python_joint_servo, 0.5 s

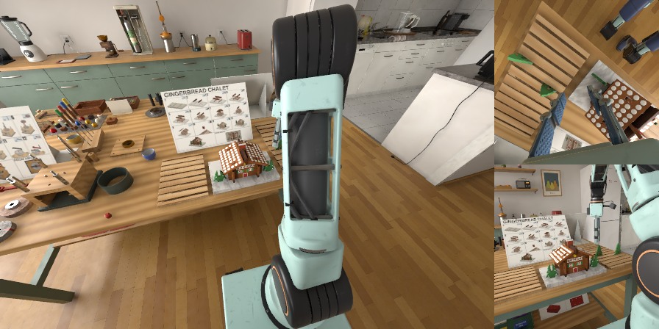R joints 0 27 -22 86 11 69 -79, 536 -135 950, 0 1 -100, -83 56 1, 52. Torso joints 249. Base. Camera -1 118 1387, 68 -15 -72, -21 -98 0
arm.servo_j([-0.008, 0.480, -0.379, 1.506, 0.190, 1.198, -1.381])
arm.gripper.move(0.052)
torso.move(0.249)
base.move(0.000, 0.000, 0.000)

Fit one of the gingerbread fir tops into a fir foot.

arm.servo_j([0.006, 0.589, -0.439, 1.347, 0.251, 1.263, -1.068])
